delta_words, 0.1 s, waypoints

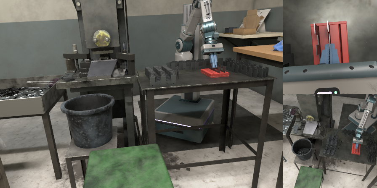R 391 235 1127, 5 90 -43, -99 0 -12, 1. Base. Camera 983, -2 32 95, 100 5 0

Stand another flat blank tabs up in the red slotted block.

R down 1 tipaway 0 close 1 B500500500
